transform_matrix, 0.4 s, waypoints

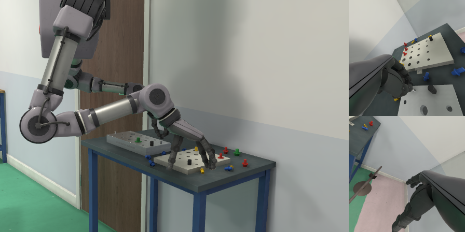R 335 -328 158, 1 -19 -98, 100 8 -1, 96, tips 15 -12 123, 26 105 124, 5 106 125, -16 106 122, -40 102 103. L 376 377 82, 7 -5 -100, -86 51 -9, 6, tips 15 -37 124, 21 -58 125, 5 -57 125, -12 -42 56, -28 -39 51. Base. Camera 64 -1371 500, 20 96 -18, 98 -20 3
right matrix: -0.085 0.996 0.008 0.335 0.979 0.084 -0.185 -0.328 -0.185 -0.008 -0.983 0.158; gripper: 0.096; thumb: 0.015 -0.012 0.123; index: 0.026 0.105 0.124; middle: 0.005 0.106 0.125; ring: -0.016 0.106 0.122; little: -0.040 0.102 0.103
left matrix: -0.509 -0.858 0.070 0.376 -0.861 0.507 -0.050 0.377 0.007 -0.086 -0.996 0.082; gripper: 0.006; thumb: 0.015 -0.037 0.124; index: 0.021 -0.058 0.125; middle: 0.005 -0.057 0.125; ring: -0.012 -0.042 0.056; little: -0.028 -0.039 0.051
base: 0.000 0.000 0.000

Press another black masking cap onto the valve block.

right matrix: -0.084 0.996 0.007 0.335 0.979 0.084 -0.188 -0.329 -0.188 -0.009 -0.982 0.158
left matrix: -0.486 -0.871 0.077 0.375 -0.874 0.484 -0.040 0.384 -0.002 -0.087 -0.996 0.079; gripper: 0.000; thumb: 0.018 -0.062 0.112; index: 0.020 -0.045 0.120; middle: 0.005 -0.044 0.118; little: -0.027 -0.039 0.051
